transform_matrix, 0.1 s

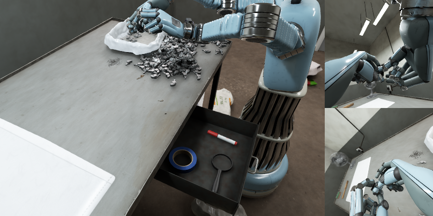R 593 394 439, -40 90 -20, 82 25 -51, 42, tips 16 60 127, 26 118 127, 6 118 127, -9 63 71, -20 61 63. L 579 410 439, 82 25 -51, -31 -55 -78, 13, tips 17 -73 126, 25 -102 127, 7 -102 127, -10 -64 58, -22 -62 51. Camera 128 1111 776, 34 -66 -67, -89 -45 -1
right matrix: 0.405 0.824 -0.397 0.593 0.368 0.251 0.895 0.394 0.837 -0.508 -0.201 0.439; gripper: 0.042; thumb: 0.016 0.060 0.127; index: 0.026 0.118 0.127; middle: 0.006 0.118 0.127; ring: -0.009 0.063 0.071; little: -0.020 0.061 0.063
left matrix: 0.473 -0.312 0.824 0.579 -0.798 -0.549 0.250 0.410 0.374 -0.776 -0.508 0.439; gripper: 0.013; thumb: 0.017 -0.073 0.126; index: 0.025 -0.102 0.127; middle: 0.007 -0.102 0.127; ring: -0.010 -0.064 0.058; little: -0.022 -0.062 0.051

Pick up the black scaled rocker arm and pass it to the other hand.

right matrix: 0.404 0.824 -0.396 0.588 0.367 0.250 0.896 0.404 0.838 -0.508 -0.202 0.436; gripper: 0.041; thumb: 0.016 0.059 0.127; middle: 0.006 0.119 0.127; ring: -0.010 0.063 0.072; little: -0.020 0.061 0.062
left matrix: 0.472 -0.313 0.824 0.579 -0.798 -0.548 0.249 0.410 0.374 -0.776 -0.508 0.439; gripper: 0.000; thumb: 0.018 -0.081 0.123; index: 0.025 -0.097 0.126; middle: 0.006 -0.097 0.125; ring: -0.010 -0.065 0.057; little: -0.021 -0.062 0.052
